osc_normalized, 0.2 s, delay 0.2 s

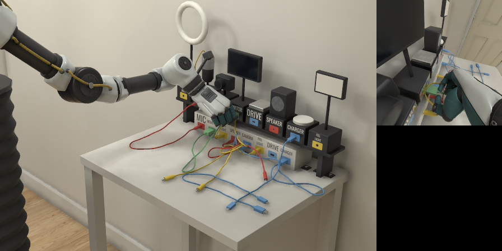R 596 -523 89, 46 -10 -88, -21 -98 0, 3, tips 17 31 106, 19 54 107, 7 44 72, -10 40 64, -21 40 58. Base. Camera -817 -1371 809, 75 52 -41, 58 -82 1

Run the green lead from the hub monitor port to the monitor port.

[0.000, 0.000, 0.000, 0.000, 0.000, 0.000, 1.00, 0.002, 0.006, -0.004, 0.004, -0.007, -0.006, 0.000, 0.000, -0.006, 0.000, 0.000, -0.007, 0.005, 0.007, -0.007, 0.000, 0.000, 0.000]
